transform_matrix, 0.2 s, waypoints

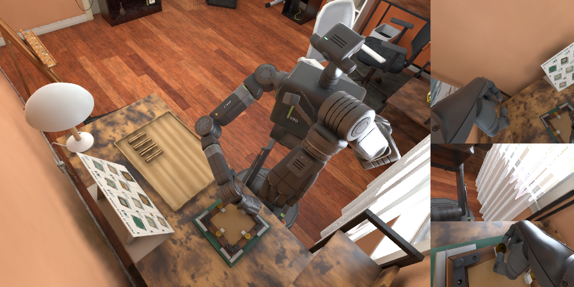R 394 -18 55, 1 1 -100, -55 84 0, 12, tips 18 27 106, 18 64 108, 7 44 74, -10 40 66, -21 39 60. L 581 36 620, 0 0 -100, -97 25 0, 6, tips 17 -32 106, 18 -62 108, 6 -43 74, -10 -41 66, -22 -39 59. Base. Camera 893 36 1145, -52 -27 -81, -56 82 8
right matrix: -0.838 -0.546 0.006 0.394 -0.546 0.838 0.010 -0.018 -0.011 0.005 -1.000 0.055; gripper: 0.012; thumb: 0.018 0.027 0.106; index: 0.018 0.064 0.108; middle: 0.007 0.044 0.074; ring: -0.010 0.040 0.066; little: -0.021 0.039 0.060
left matrix: -0.249 -0.969 0.000 0.581 -0.969 0.249 0.003 0.036 -0.003 0.001 -1.000 0.620; gripper: 0.006; thumb: 0.017 -0.032 0.106; index: 0.018 -0.062 0.108; middle: 0.006 -0.043 0.074; ring: -0.010 -0.041 0.066; little: -0.022 -0.039 0.059
base: 0.000 0.000 0.000

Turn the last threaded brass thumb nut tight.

right matrix: -0.838 -0.546 0.005 0.394 -0.546 0.838 0.007 -0.018 -0.008 0.004 -1.000 0.055; gripper: 0.007; thumb: 0.017 0.030 0.104; index: 0.018 0.061 0.106; middle: 0.007 0.044 0.071; ring: -0.010 0.040 0.063; little: -0.021 0.040 0.058
left matrix: -0.249 -0.969 0.001 0.581 -0.969 0.249 0.004 0.035 -0.004 0.000 -1.000 0.621; thumb: 0.017 -0.032 0.107; index: 0.017 -0.062 0.108; little: -0.021 -0.039 0.059
